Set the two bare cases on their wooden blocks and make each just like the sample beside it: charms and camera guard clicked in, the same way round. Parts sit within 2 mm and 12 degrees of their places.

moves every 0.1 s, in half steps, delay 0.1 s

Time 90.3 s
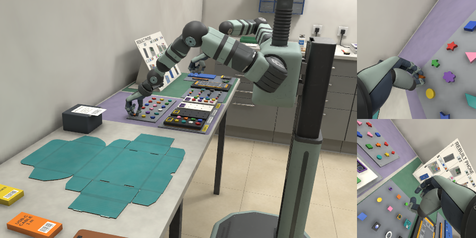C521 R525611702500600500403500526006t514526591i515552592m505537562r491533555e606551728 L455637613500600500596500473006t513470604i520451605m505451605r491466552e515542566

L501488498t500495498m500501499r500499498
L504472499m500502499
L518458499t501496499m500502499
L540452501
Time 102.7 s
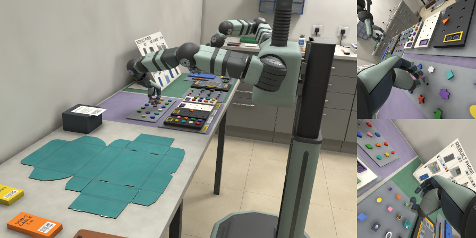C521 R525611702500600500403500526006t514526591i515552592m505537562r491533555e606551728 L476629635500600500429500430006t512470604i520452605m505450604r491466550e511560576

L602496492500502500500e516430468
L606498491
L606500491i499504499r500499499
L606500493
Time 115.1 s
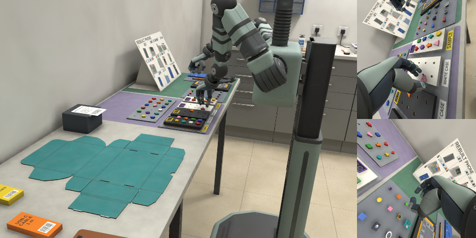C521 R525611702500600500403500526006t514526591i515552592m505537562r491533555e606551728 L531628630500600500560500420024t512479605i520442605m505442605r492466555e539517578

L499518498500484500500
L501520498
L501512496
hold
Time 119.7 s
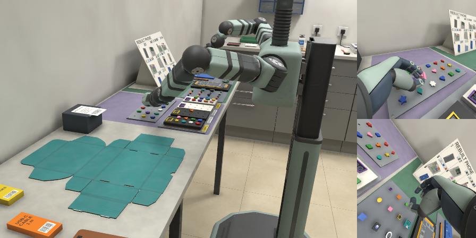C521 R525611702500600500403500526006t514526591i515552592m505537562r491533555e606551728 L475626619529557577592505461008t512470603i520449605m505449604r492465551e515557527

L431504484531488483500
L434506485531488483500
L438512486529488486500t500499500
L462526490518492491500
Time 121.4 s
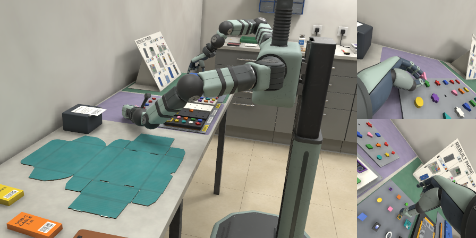C521 R525611702500600500403500526053t514496605i512586605m505537562r491533555e606551728 L456632616526527593596500473008t512470604i520450605m505450604r492465551e512581530

Li500502499
Lm500501500
R496500493500498500500t500503501i500492502
R486502481500494500500t500504501i500490502 Lt500499500m500500501r500500501
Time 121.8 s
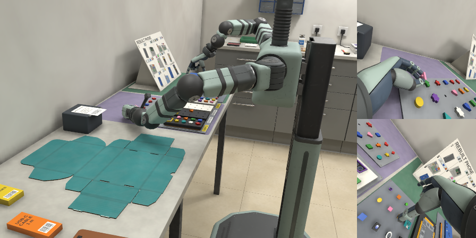C521 R524611702500600500403500526060t513490603i513589604m505537562r491533555e606551728 L456632616526527593596500473007t512470604i520450605m505450604r492465551e512581530

R476502467500490500500 Lt500499500i500501500
R468504459500486500500t500505500i500495500 Lt501500500r500500502
R462506454500484500500t500506500i500496500
R459508449500482500500i500496500 Lr500501501
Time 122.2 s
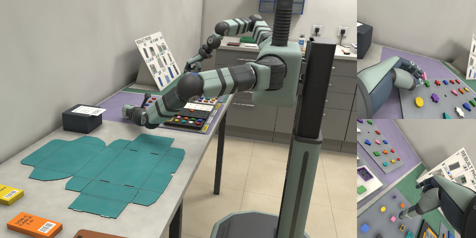C521 R518612695500600500402500517049t513496604i513578606m505537562r491533555e599547726 L456632616526527593596500473008t512470604i520450605m505450605r492465552e512581530

R456508446500480500500t500505500i500496500 Lt500499500r500501501
R455508444501480502500t500505500i500496500
R455506444501480502500t500505500i500496500e442498477
R455506444500480500500t500505500i500496500 Lr500500501
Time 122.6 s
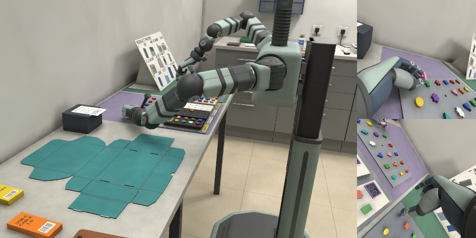C521 R507614681500600500400500500039t513503604i513572606m505537562r491533555e584543720 L455632616526527593596500473008t512471604i520450605m505450605r492466553e512581530

R455508444500480500500t500505500i500496500
R455508444499480502500i500496500
R453508445499480502500t500504500i500496500
R454508446500480500500t500504500i500495500
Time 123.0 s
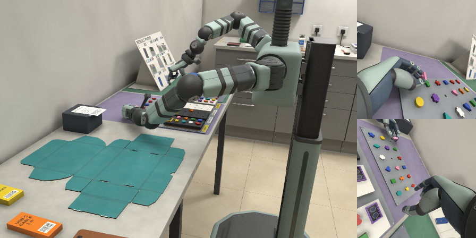C521 R497616670500600500401500487033t513507604i513568606m505537562r491533555e574543715 L455632616526527593596500473008t512471604i520450605m505450605r492466554e512581530

R456508446500480500500t500504500i500495500
R456508446501480502500t500505500i500495500
R456508446501480502500t500504500i500494500
R455508444498480501500t500504500i500494500
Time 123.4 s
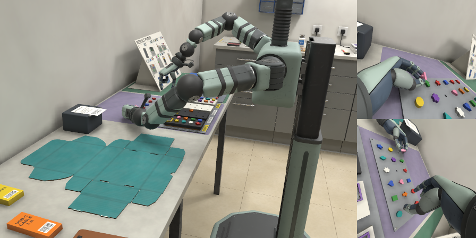C521 R487618658500600501404500472025t513512604i513562606m505537562r491533555e563544706 L455632616526527593596500473008t512471604i520450605m505450605r492466554e512581530

R455506444498480501500t500504500i500494500e452522455
R453506445500480500500t500504500i500494500e454526453 Lt501499500
R456508446500482500500t500504500i500494500e456522448
R456508446501482502500t499504500i500494500
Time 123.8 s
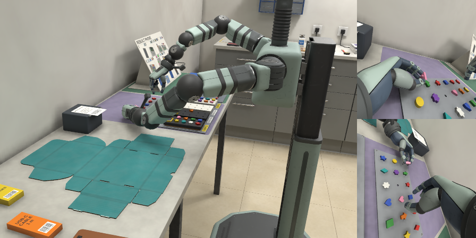C521 R476620646501600500410501457017t513516604i513555606m505537562r491533555e553547696 L455632616526527593596500473008t512471605i520450605m505450605r492466554e512581530

R456508448501480502500t499504500i500493500
R457508450500480500500t500505500i501493500
R459508451498482501500t500505500i501493500
R465510456499484502500t500505500i501493499
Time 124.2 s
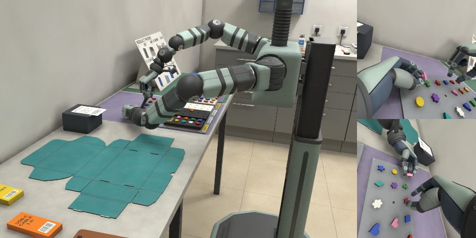C521 R466622634501600500417501444008t513521604i513548606m505537562r491533555e545551683 L455632616526527593596500473008t512471605i520450605m505450605r492466554e512581530

R474512468501488502500t500505500
R481512476500490500500t500505500
R490508486t500505500
R499504496t500505500
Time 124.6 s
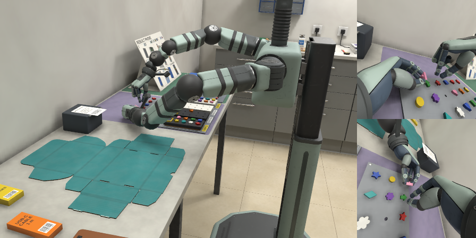C521 R459625626501600500422501437000t513528605i514542605m505537562r491533555e539557671 L455632616526527593596500473008t512471605i520450605m505450605r492466554e512581530

Rt500505500
Rt500505500
Rt500506500
Rt500504500i500499500
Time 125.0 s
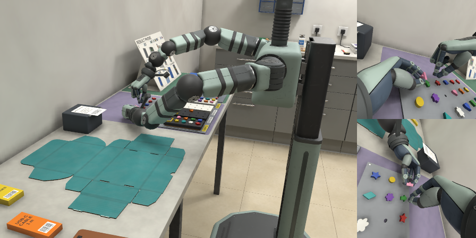C521 R459625626500600500422500437000t513532605i514542605m505537562r491533555e539557671 L455632616526527593596500473008t512471605i520450605m505450605r492466554e512581530

Rt500507497i501493497r500500499
Rt501505498i501495498m500500498r500501498
Rt500504498i500497499
Rt501504499i500500501
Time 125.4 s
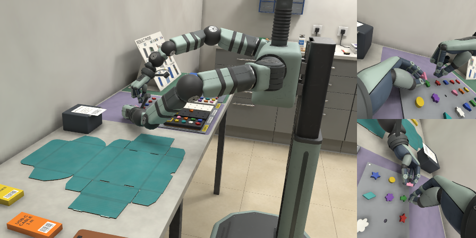C521 R459625626500600500422500437000t512532605i514540604m505537561r491534554e539557671 L455632616526527593596500473008t512471605i520450605m505450605r492466554e512581530

Rm500500501
R504498505t501507498i501496499m500500499
Rr500500499
Rm500500498r500500498
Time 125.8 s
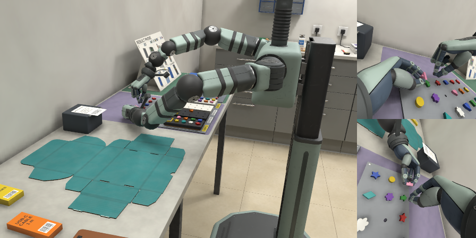C521 R459625627500600500422500437000t513534605i514543605m505537560r491534553e540557672 L455632616526527593596500473008t512471605i520450605m505450605r492466554e512581530

Rm500500498
hold
R504500501i500496498r500500499
R504504501t500505498m500500499 L502500501498500501500
R504506501 L503502503496500501500
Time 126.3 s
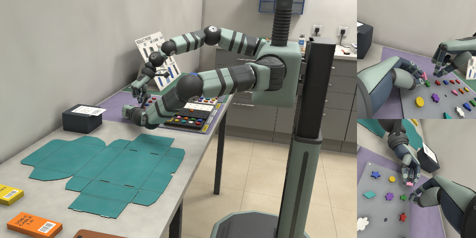C521 R459625627500600500422500437000t512534604i514542605m505537558r491534551e540557672 L455632616526527593596500473008t512471605i520450605m505450605r492466554e512581530

R504508499i501496499 L505502505496500501500
R504510499t501504499 L505502505496500501500
R504510499 L503502503496500501500
R504508499 L503502503496500501500
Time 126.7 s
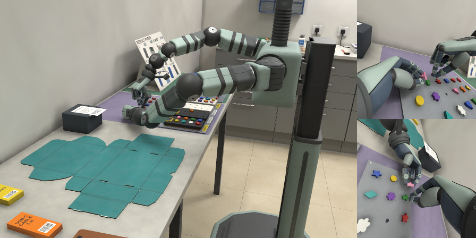C521 R459628626500600500422500437000t512534604i514543605m505537557r491534551e539559671 L456634616526530592596500473008t512471605i520450605m505450605r492466554e511580531

R504508501 L503502503496500501500
R504510501 L503502503497500503500
R504510499501500502500 L503502503497500503500
R504508499 L505502503496500501500
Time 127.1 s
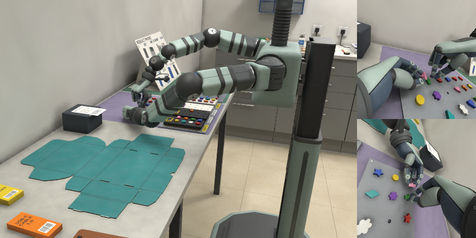C521 R460630626500600500422500437000t512534604i515543605m505537557r491534551e539560671 L456635617526533591596500473008t512471605i520450605m505450605r492466554e511579531

R504504499
Ri501497498
hold
Rt501504498
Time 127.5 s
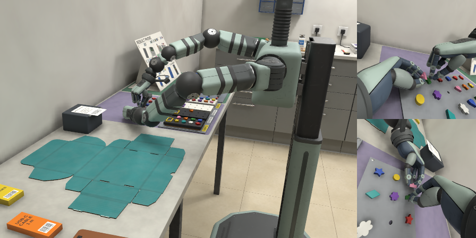C521 R460631626500600500422500437000t512534604i515543605m505537557r491534551e539560671 L456635617525534590596500473008t512471605i520450605m505450605r492466554e511579531

Rt500503498i500497499
hold
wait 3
R501500498
R497500490
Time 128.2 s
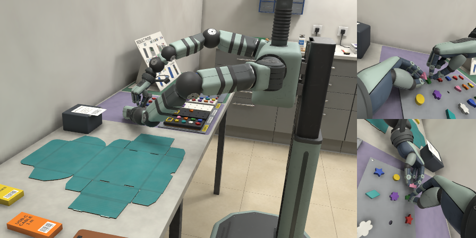C521 R460631626500600500422500437000t512534603i515543605m505537557r491534551e539560671 L456635617526534590596500473008t512471605i520450605m505450605r492466554e511579531

R497500488 L502500501
R497498490
R498498492
R499498496
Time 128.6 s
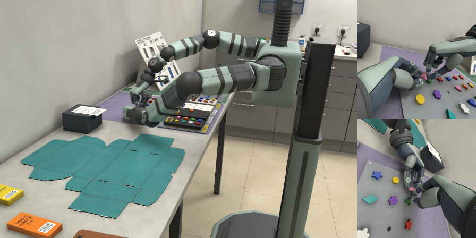C521 R458631623500600500422500437000t512534603i515543605m505537557r491534551e538561668 L456635617526534590596500473008t512471605i520450605m505450605r492466554e511579532

R501498496
R503496495
R503496495
R501498496
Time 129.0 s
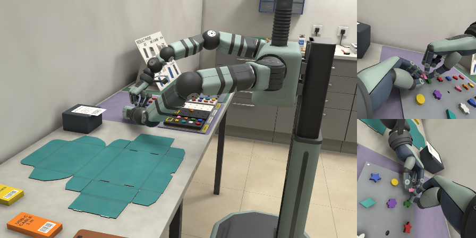C521 R458631622500600500422500437000t512533604i515542605m505537557r491534551e538562667 L456635617525534590596500473008t512471605i520450605m505450605r492466554e511579532

R501498498
R501498498
hold
R504498501
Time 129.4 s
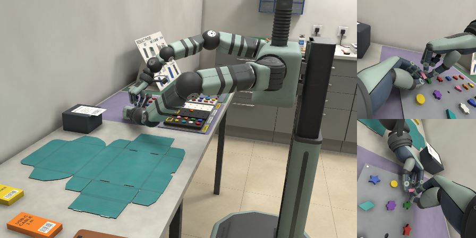C521 R457630621500600500422500437000t512533604i515542605m505537557r491534551e538562666 L456635617525534590596500473008t512471605i520450605m505450605r492466554e511579532

R504498501
hold
Rt501503499
Ri501498500
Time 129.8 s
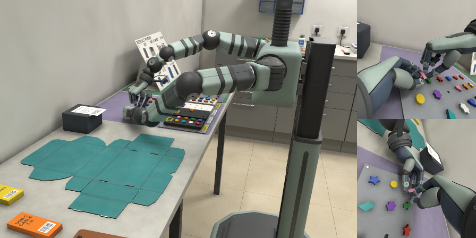C521 R457630621500600500422500437000t512533604i515542605m505537557r491534551e538562666 L456635617526534590596500473008t512471605i520450605m505450605r492466554e511579532

hold
hold
Ri500498499
Lt500502500i500498501m500498500
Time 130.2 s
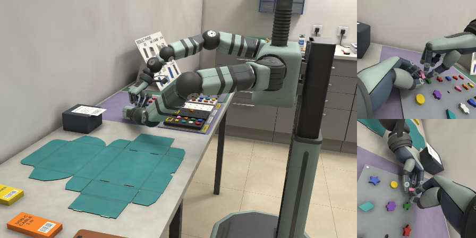C521 R457630621500600500422500437000t512533604i516542605m505537557r491534551e538562666 L456635617526534590596500473007t513470605i520451605m505450605r492466554e511579532

Lt500507500i500494501m500494500r500500501
Lt500510500i500491500m500491500
hold
Lr500500501
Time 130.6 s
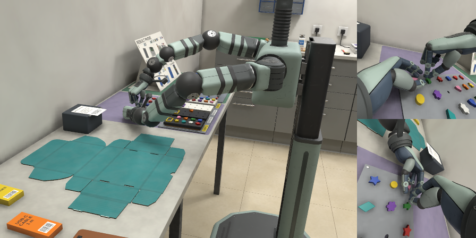C521 R457630621500600500422500437000t512532604i515541605m505537557r491534551e538562666 L456635617525534590596500473021t513477605i520444605m505443605r492466555e511579532

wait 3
Rt500503499
Lr500499501
Ri500501500
Ri500501500
R504498505
R507490519t501499499i500505501m500500501r500500501
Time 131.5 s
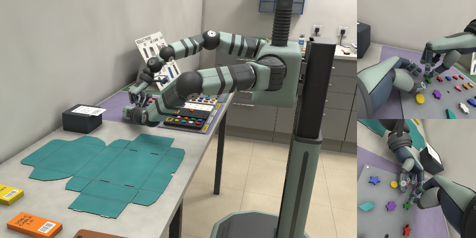C521 R457630621500600500422500437000t512532604i515541605m505537557r491534551e538562666 L456635617525534590596500473027t513480605i520441605m505441605r491466556e511579532

R514478534t500491500i498514502m500500503r500500503
R522464550t500486500i498523502m500500505r500499504
R534458561i498518500e523468568 L502496501
R550466569t500493500i499509498 L502486501
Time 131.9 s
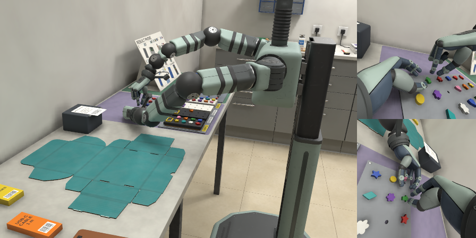C521 R460626628500600500422500437006t512525604i514551607m505537560r491534554e540557673 L456635617525534590596500473027t513480605i520441605m505441605r491466556e511579532

R563478576t500498500r500500501 L502474499r501500500
R567484577i499500500 L501468498497506505500
R569484574t501501501i500499500 L499470496493512512500r500500499
R569484574i500499500 L499480496490518517500
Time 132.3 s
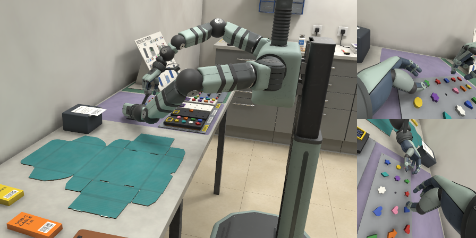C521 R474620646499600500422500437017t512518604i513560606m505537562r491534555e553548696 L456630616527536589595502470027t513480605i520441605m505441605r492466556e511574531

R567486577i500499500 L499492496488524522500
R565486575499498498500t500501500e561496564 L499496496488526522500
R564486573t500501500 L499496498488526522500
R566486573 L499496498488526522500
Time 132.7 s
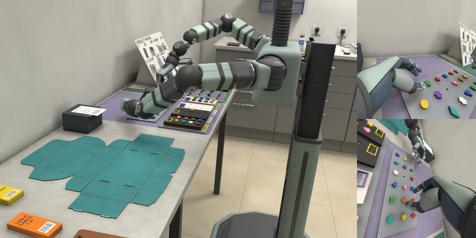C521 R486618660499600500423500437016t512519605i513559606m505537562r491534556e564546708 L455629615535547581589512455027t513480605i520441605m505441605r492466555e510574533

R567484575t500501500 L501496498486526523500
R567484575 L501496496486526523500
R567484575 L501494496488526524500
R564486573 L501496496488526522500
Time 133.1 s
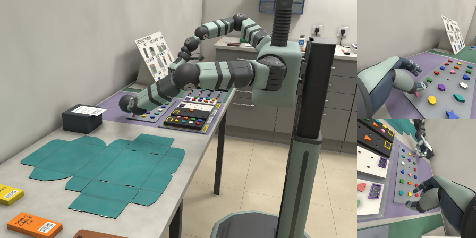C521 R501614677499600500423500437015t513520605i513559606m505537562r491534556e581546720 L455629614540562567575520437027t513480605i520441605m505441605r492466555e509574538

R563486570e571520530 L501496496486526523500
R553488556 L501498498486526523500
R536492538 L501496498488526522500
R517496518 L503496495488526522500
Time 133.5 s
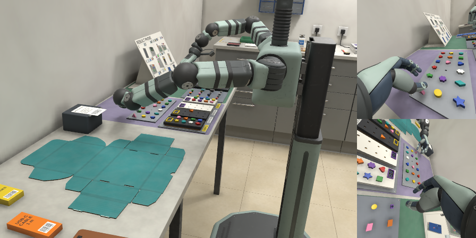C521 R514612692499600500423499437015t513520605i513559606m505537562r491534556e597549726 L455629613540575552556524421027t513480605i520441605m505441605r492466555e508574544

R505498505 L502498493488526522500
L502498493488526522500
L503498497486526525500
L503496497486526525500
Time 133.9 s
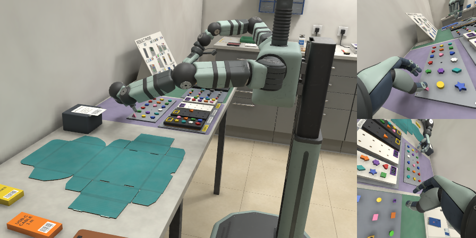C521 R516611694500600500423500437015t513520605i513559606m505537562r491534556e600550727 L454629612536586536535524409027t513480605i520441605m505441605r492466555e507576549

L505496496488526522500
L505498495488526522500
L505498495486526523500
L505496496486524523500
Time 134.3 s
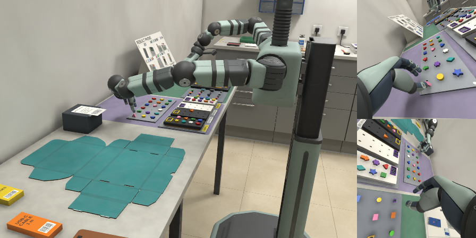C521 R516611695500600500423500437015t513520605i513559606m505537562r491534556e600550727 L454629611525595521511519402027t513480605i520441605m505441605r492466555e507575554

L505496495488524522500
L507498494488526522500
L507500494488526522500e500484516
L505506496489522520500e500488516
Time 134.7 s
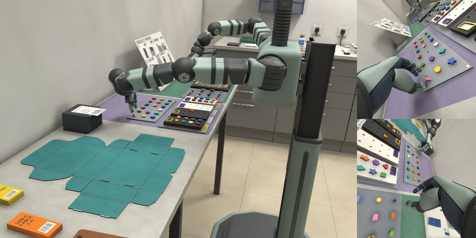C521 R516611695500600500423500437015t513520605i513559606m505537562r491534556e600550727 L454629609511599507490508401027t513480605i520441605m505441605r492466555e507572558

L505512496492516515500
L505508496496510507500
hold
hold
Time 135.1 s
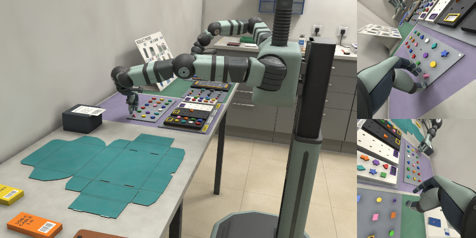C521 R516611695500600500423500437015t513520605i513559606m505537562r491534556e600550727 L453631609500600500476500403027t513480605i520441605m505441605r492466555e507570561

R503498497
hold
hold
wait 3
R501498496 L508498498
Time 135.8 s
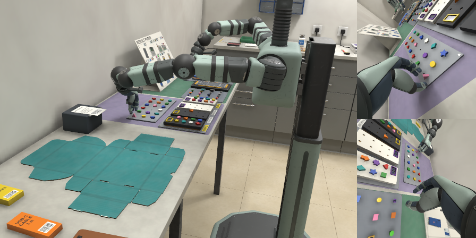C521 R516611694500600500423500437015t513520605i513559606m505537562r491534556e600550727 L453631609501600500476500403027t513480605i520441605m505441605r492466555e507570561

hold
hold
hold
L513502511
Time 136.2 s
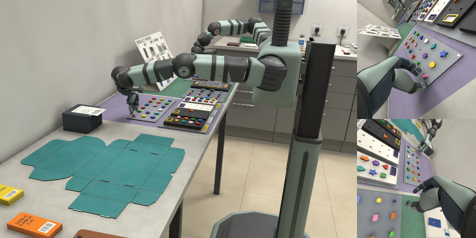C521 R516611694500600500423500437015t513520605i513559606m505537562r491534556e600550727 L454631608501600500476500403027t513480605i520441605m505441605r492466555e507569561

L525504522
R502498499 L530504525
L527506522
L519514515
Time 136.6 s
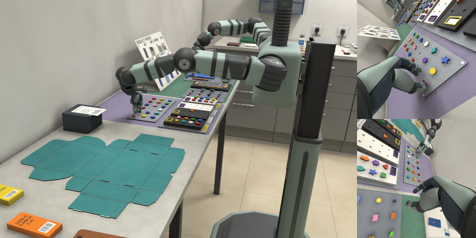C521 R516611694500600500423500437015t513520605i513559606m505537562r491534556e600550727 L458632614500600500476500403027t513480605i520441605m505441605r492466555e508564565

L510520506
L504520499
L501516498
L499508498
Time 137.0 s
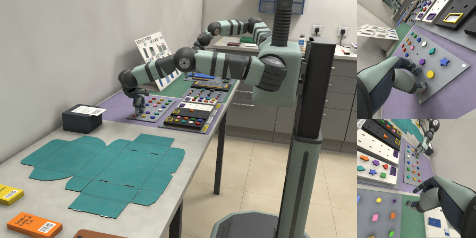C521 R516611694500600500423500437015t513520605i513559606m505537562r491534556e600550727 L459636615501600500476500403027t513480605i520441605m505441605r492466555e508566566

L498500499
L498500499
L499500496
L501498489
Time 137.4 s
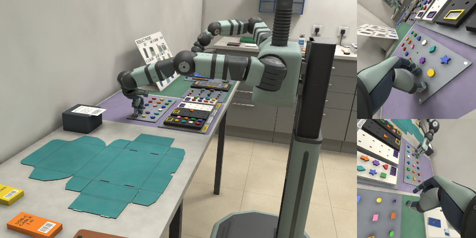C521 R516611694500600500423500437015t513520605i513559606m505537562r491534556e600550727 L458637615501600500476500403027t513480605i520441605m505441605r492466555e508568566

L501498483t499501500
L498498484
L490498488
L484498496501500502500
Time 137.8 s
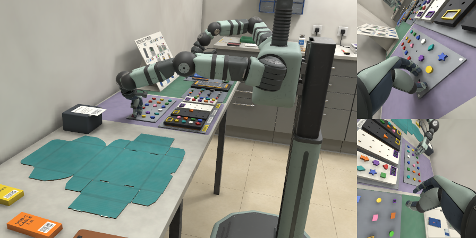C521 R516611694500600500423500437015t513520605i513559606m505537562r491534556e600550727 L457636613500600500476500403027t512480605i520441605m505441605r492466555e508569564

L485498500
L494498500
hold
hold
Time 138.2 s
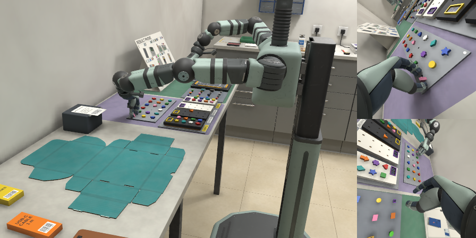C521 R516611694500600500423500437015t513520605i513559606m505537562r491534556e600550727 L454636613500600500476500403027t512481605i520441605m505441605r492466555e507574564

hold
hold
L502498501
L502498506
L504498507
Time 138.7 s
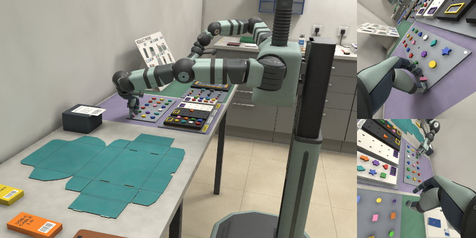C521 R516611694500600500423500437015t513520605i513559606m505537562r491534556e600550727 L453636613500600500476500403027t512481605i520441605m505441605r492466555e507575564

L505496505
L507494504
L507492504
L507492504
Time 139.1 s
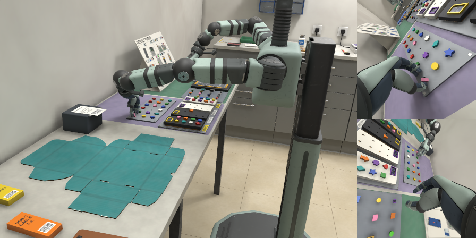C521 R516611694500600500423500437015t513520605i513559606m505537562r491534556e600550727 L454636615500600500476500403027t512481605i520441605m505441605r492466555e508575565

L507492502
L507492502
L506494500
L502496491
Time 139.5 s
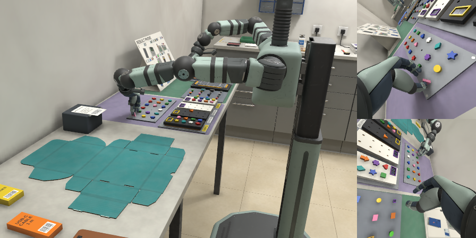C521 R516611694500600500423500437015t513520605i513559606m505537562r491534556e600550727 L454634616500600500476500403027t512481605i520441605m505441605r492466555e508573565

L500498484
L501500487
hold
hold
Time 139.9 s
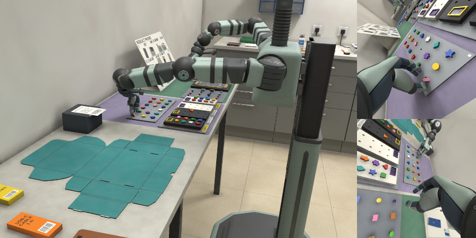C521 R516611694500600500423500437015t513520605i513559606m505537562r491534556e600550727 L454634614500600500476500403027t512481605i520441605m505441605r492466555e508573564

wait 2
L503504497
L503508495
L503506497
L506502498
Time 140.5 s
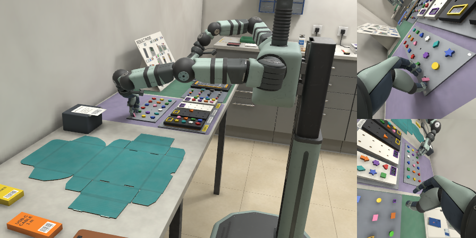C521 R516611694500600500423500437015t513520605i513559606m505537562r491534556e600550727 L453636614500600500476500403027t512481605i520441605m505441605r492466555e508575564

L507498502
L507494502
L507492502
L507492502
